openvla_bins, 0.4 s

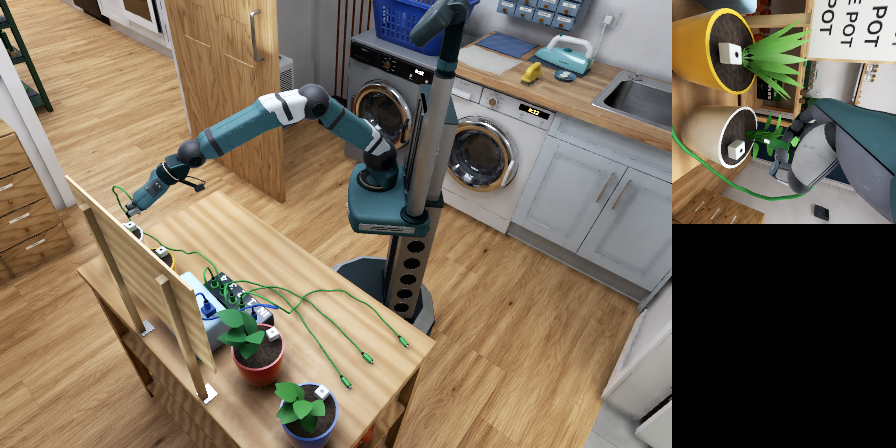R -565 -46 1233, -73 29 62, -36 61 -71, 2, tips 18 34 106, 19 58 108, 6 45 63. Base. Camera 1038, 4 -73 -69

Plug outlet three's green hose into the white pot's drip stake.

98 142 153 144 117 133 0 128 128 128 128 128 128 128 128 128 128 128 128
